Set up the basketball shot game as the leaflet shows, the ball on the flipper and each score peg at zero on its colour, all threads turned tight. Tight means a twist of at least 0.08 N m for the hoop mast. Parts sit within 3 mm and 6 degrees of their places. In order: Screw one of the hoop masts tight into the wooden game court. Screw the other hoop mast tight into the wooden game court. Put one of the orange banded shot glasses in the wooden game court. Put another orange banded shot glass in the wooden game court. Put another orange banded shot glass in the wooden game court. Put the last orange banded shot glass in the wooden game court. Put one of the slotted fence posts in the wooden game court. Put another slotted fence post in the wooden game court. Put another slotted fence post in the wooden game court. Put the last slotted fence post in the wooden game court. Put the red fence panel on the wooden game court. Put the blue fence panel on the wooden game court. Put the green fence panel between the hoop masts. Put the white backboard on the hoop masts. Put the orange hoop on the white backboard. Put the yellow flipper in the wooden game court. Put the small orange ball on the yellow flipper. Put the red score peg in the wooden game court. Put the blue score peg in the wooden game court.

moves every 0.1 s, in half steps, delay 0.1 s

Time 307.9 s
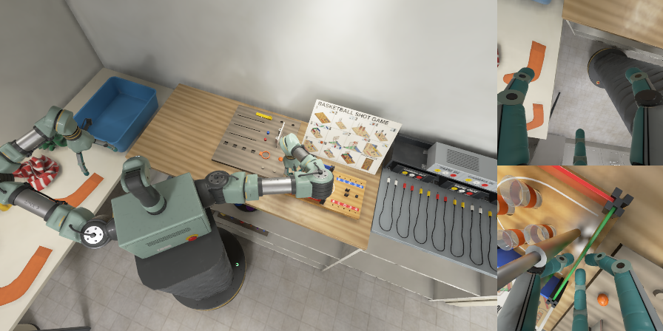C561 R562802410522597493410523537020t500481646i515509646m485509646e567716352 L343737395500600500593500538142t500582647i571459647m429459647e297691344

hold
R499494498
R499480498i501500500
R499464498502500504500
R500454496504500507500
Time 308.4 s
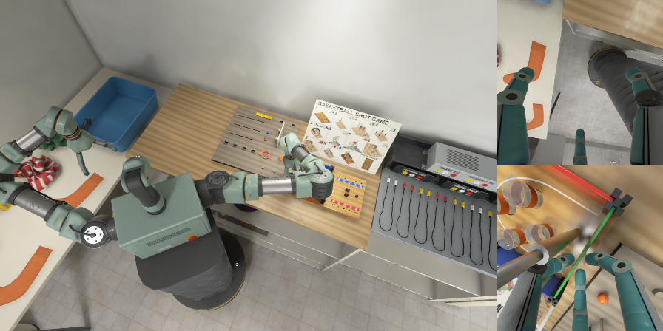C561 R562801410522597493410523537021t500481647i516509646m484510647e567716352 L343737395500600500593500538142t500582647i571459647m429459647e297691344

R500454496504500512500
R502460495506500515500
R503468496507500519500
R503470496508500520500e498510465
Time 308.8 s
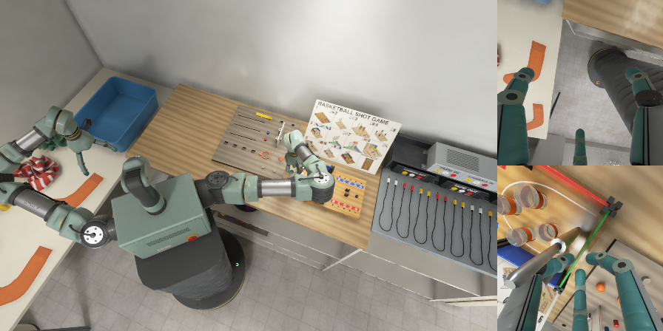C561 R562793410514599496409514538021t500481647i517509646m484510647e566714346 L342737395500600500593500538142t500582647i571459647m429459647e297691344

R501466497508500520500
R501454497507500514500
R500438500505500511500
R497414511
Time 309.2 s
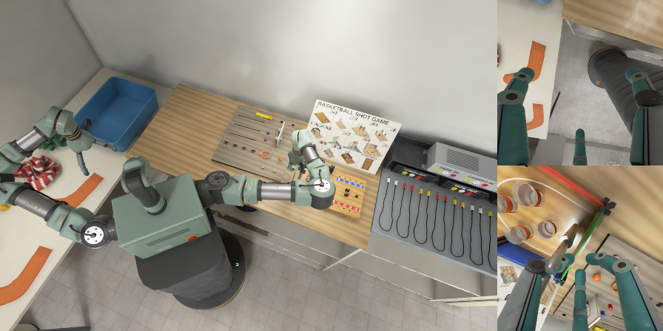C561 R562787410504600500408504538021t500481647i517509646m484510647e566714341 L343737395500600500593500538142t500582647i571459647m429459647e297691344

R494400523502498504500
R492420529500486500500
R492452529498472501500
R495482521498460501500
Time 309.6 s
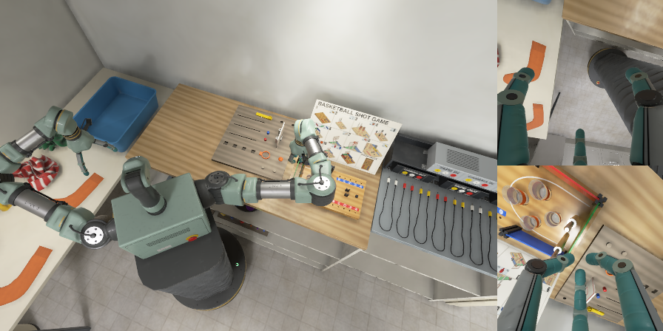C561 R561774414503600501406502535021t500481647i517509646m484510647e565709343 L342737395500600500593500538142t500582647i571459647m429459647e297691344

R496492518498454501500e502498526
R497496515500450500500
R495494516500450500500
R494496519500450500500
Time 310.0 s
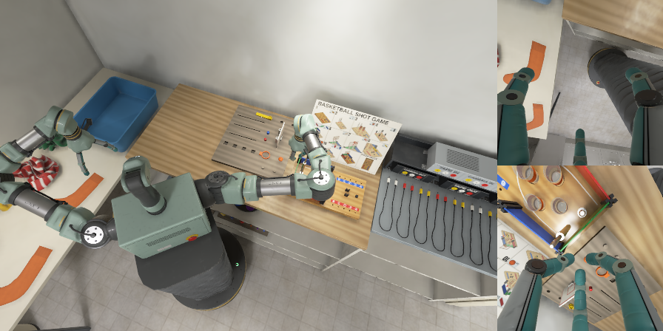C561 R561773417502600500400502508021t500481647i517509646m484510647e565708347 L343737395500600500593500538142t500582647i571459647m429459647e297691344

R493496522500452500500
R494500523500452500500
R493500526500452500500
R493502526500452500500
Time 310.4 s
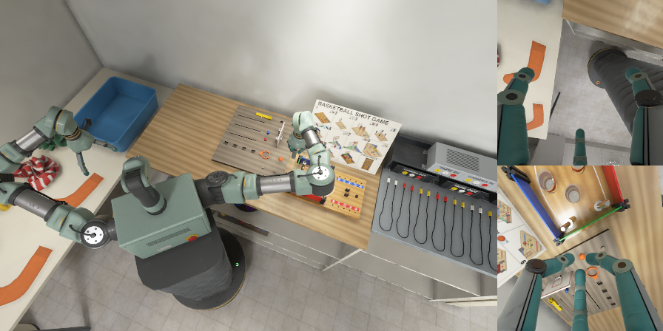C561 R560773421502600500402502480021t500481647i517509646m484510647e565706351 L342737395500600500593500538142t500582647i571459647m429459647e297691344

R492502529500450500500
R494500528499452498500
R492500529500452500500e500508536
R492500529500452500500e500510536
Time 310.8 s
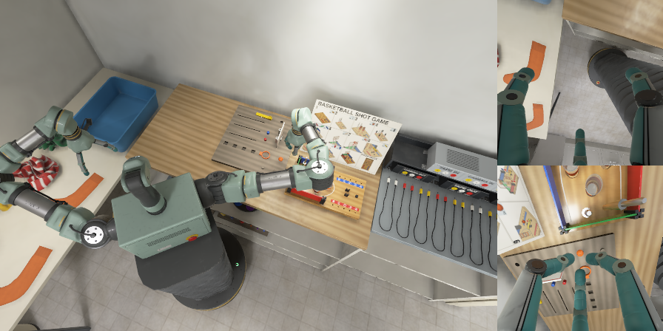C561 R559773427502600500414502450021t500481647i517509646m484510647e565706357 L343737395500600500593500538142t500582647i571459647m429459647e297691344

R492502529500452500500
R492502529500450500500
R492502529500450500500
R492502529500452500500
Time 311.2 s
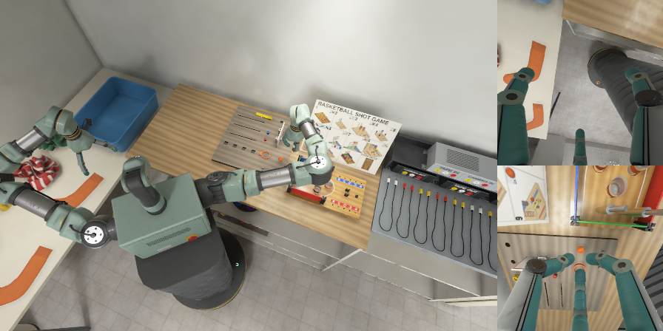C561 R558774432501600500429501429021t500481647i517509646m484510647e565707361 L343737395500600500593500538142t500582647i571459647m429459647e297691344

R492500529500452500500
R492500529500452500500
R492500529500452500500
R492502529500452500500
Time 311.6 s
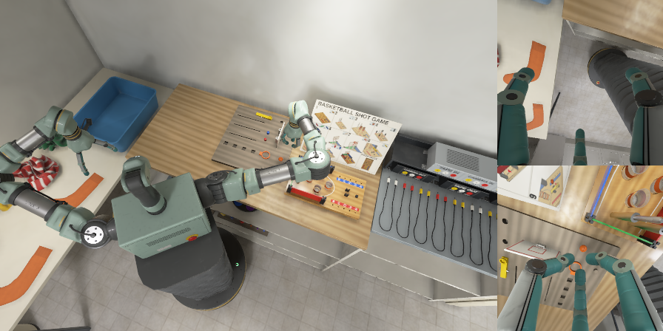C561 R556775438501600500455501411021t500481647i517509646m484510647e564708368 L343737395500600500593500538142t500582647i571459647m429459647e297691343

R492502529500452500500
R492502529500450500500
R493500530500450500500
R493500530500452500500e496522536
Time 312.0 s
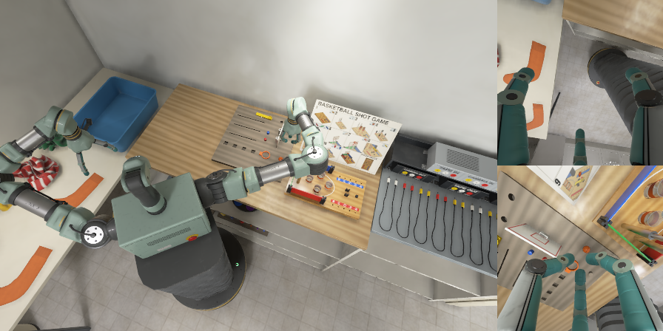C561 R555776444501600500483500401021t500481647i517509646m484510647e563709374 L343737395500600500593500538142t500582647i571459647m429459647e297691343

R493500530500452500500
R491500530500452500500
R492502529502452499500
R491502527500452500500
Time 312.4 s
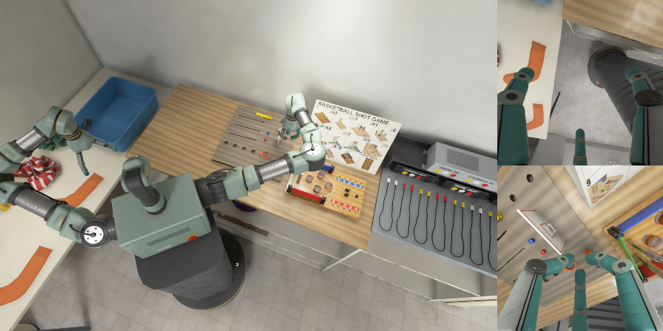C561 R554776448501600500508500400021t500481647i517509646m484510647e563712378 L343737395500600500593500538142t500582647i571459647m429459647e297691343

R492502529500452500500
R492500529500450500500
R492502529500452500500
R492502529502452499500
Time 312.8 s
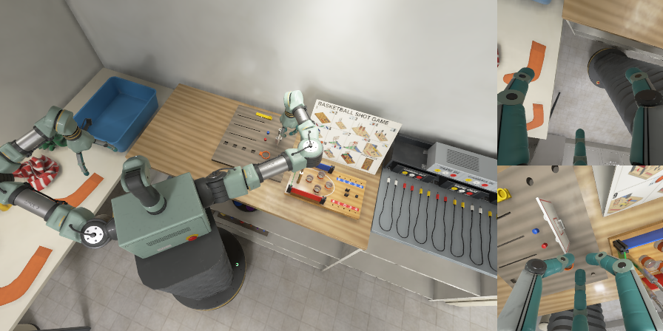C561 R553777454500600500536500407021t500481647i517509646m484510647e562714383 L343737395500600500593500538142t500582647i571459647m429459647e297691343

R492502529500452500500
R492500529500450500500
R492500529500450500500
R492502529500452500500
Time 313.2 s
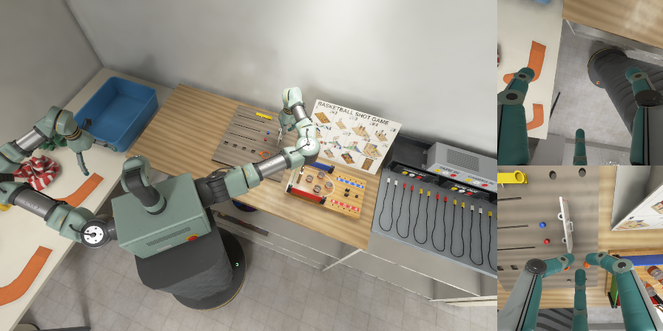C561 R552778459500600500561500421021t500481647i517509646m484510647e560719388 L343737395500600500593500538142t500582647i571459647m429459647e297691343

R492502529502452499500
R492502524500452500500
R494500519502450499500
R496502513500452500500
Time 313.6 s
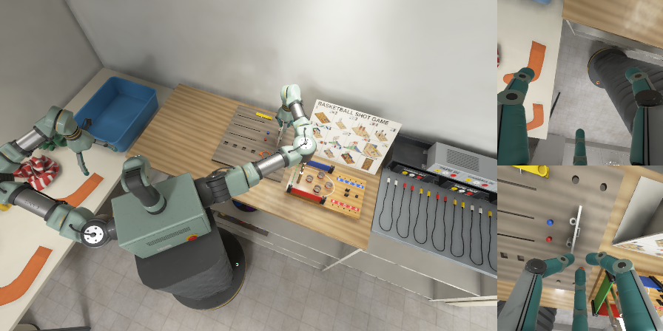C561 R550779465500600500583500444021t500481647i517509646m484510647e557725395 L343737395500600500593500538142t500582647i571459647m429459647e297691343

R495506512500454500500
R495528516500466500500
R494552523500478500500
R494560519
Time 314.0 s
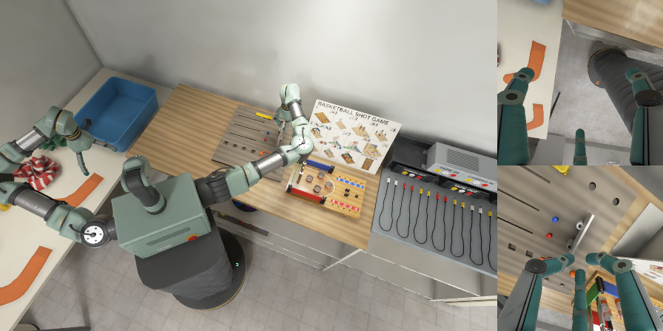C561 R550783468500600500593500463021t500481647i517509646m484510647e555729398 L342737395500600500593500538142t500582647i571459647m429459647e297691343

R497552511
R498530501
R498514496
hold
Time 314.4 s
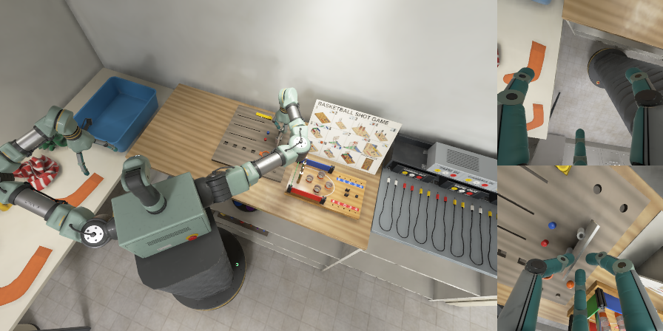C561 R549790470500600500594500465021t500481647i517509646m484510647e554732399 L343737396500600500593500538142t500582647i571459647m429459647e297691343

hold
hold
hold
R500512496t500496500i503502500m496502500
R499526494t500495500i504503500m495502500
